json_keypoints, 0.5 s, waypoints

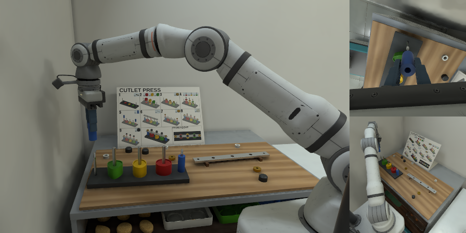R 481 567 211, 0 0 -100, 94 34 0, 25. Base. Camera -292 488 469, 93 -24 -29, -24 -97 3
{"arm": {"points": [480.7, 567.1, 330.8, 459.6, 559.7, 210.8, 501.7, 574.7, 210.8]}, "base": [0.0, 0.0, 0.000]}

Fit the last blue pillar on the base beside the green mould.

{"arm": {"points": [481.5, 565.2, 249.1, 465.0, 559.4, 129.1, 497.8, 571.1, 129.1]}}
